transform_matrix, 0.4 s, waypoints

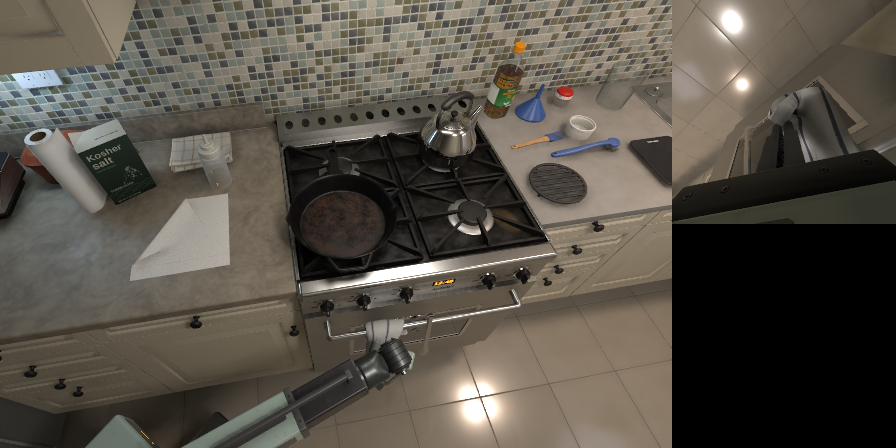R 715 -264 686, 31 10 -95, -30 96 1, 4. Camera 325 -352 1857, 48 35 -80, 58 -82 -1
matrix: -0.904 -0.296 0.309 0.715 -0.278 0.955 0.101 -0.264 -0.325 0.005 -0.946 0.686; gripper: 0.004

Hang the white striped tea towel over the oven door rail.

matrix: -0.902 -0.298 0.312 0.715 -0.279 0.955 0.103 -0.264 -0.328 0.006 -0.945 0.677; gripper: 0.000
